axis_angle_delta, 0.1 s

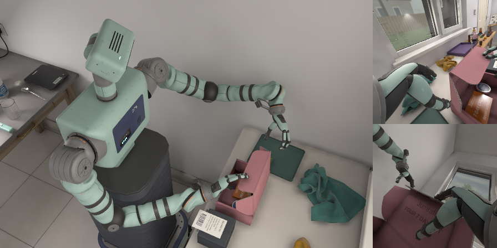R 478 86 165, 69 62 -36, 33 17 93, 81, tips 13 -9 104, 18 85 105, 3 90 105. L 548 285 215, -11 -52 -85, -90 42 -14, 62, tips 13 -3 104, 18 -77 105, 3 -77 105. Base. Camera 614 -583 1251, -31 59 -75, 90 44 -3

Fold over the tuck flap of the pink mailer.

right position: 0.4 -0.2 -1.5; rotation: -0.68 0.74 0.00 2.6; thumb: 0.0 -0.1 0.0; index: 0.0 0.2 0.0; middle: 0.0 -0.3 0.1
left position: 0.1 0.0 0.0; gripper: 6.1; thumb: 0.0 0.0 0.0; index: 0.0 0.0 0.0; middle: 0.0 0.0 0.0
base: 0.0 0.0 0.0
